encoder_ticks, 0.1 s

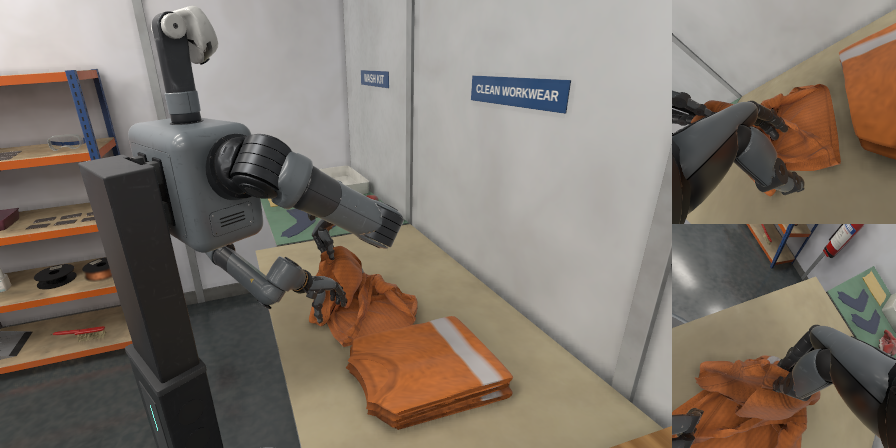R joints 48 29 -71 102 53 -69 -5, 454 48 190, 0 -33 -95, 13 94 -32, 3, tips 16 32 125, 24 51 125, 6 52 126, -13 49 122. L joints 14 15 -87 94 -32 -84 99, 334 -87 103, 15 -2 -99, -99 -6 -15, 71, tips 16 -2 124, 28 -90 125, 6 -89 125, -16 -89 121. Torso joints 857. Base. Camera -320 -872 791, 61 69 -38, 73 -68 -6
2599,2377,1237,3212,2654,1260,1996,3,16,32,125,24,51,125,6,52,126,-13,49,122,2202,2214,1056,3122,1679,1097,3179,71,16,-2,124,28,-90,125,6,-89,125,-16,-89,121,857,0,0,2048

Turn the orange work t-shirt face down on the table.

2586,2428,1280,3271,2660,1262,2024,0,19,56,117,23,39,120,6,44,122,-12,48,121,2211,2242,1044,3152,1658,1108,3169,71,17,-3,124,28,-91,125,6,-89,125,-17,-91,121,857,0,0,2048
